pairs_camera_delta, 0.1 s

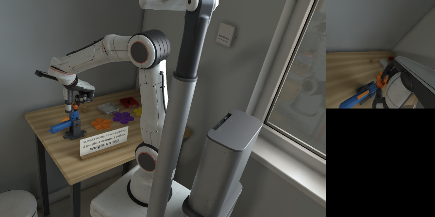R -407 2 1275, -15 85 50, 24 -46 85, 20, tips 24 37 154, 24 94 156, 9 63 97, -14 58 88, -31 57 78. Base. Camera 859, 16 -85 -50

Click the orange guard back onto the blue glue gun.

position x=+2 y=-8 z=-6 rotation rx=+0.0 ry=-0.1 rz=+0.1 grip=-1 thumb thumb_x=+0 thumb_y=+0 thumb_z=+0 index index_x=+0 index_y=+1 index_z=+0 middle middle_x=+0 middle_y=-1 middle_z=+7 ring ring_x=+0 ring_y=+0 ring_z=+3 little little_x=+1 little_y=-1 little_z=+5 | base forward=+0 left=+0 turn_left=+0.0
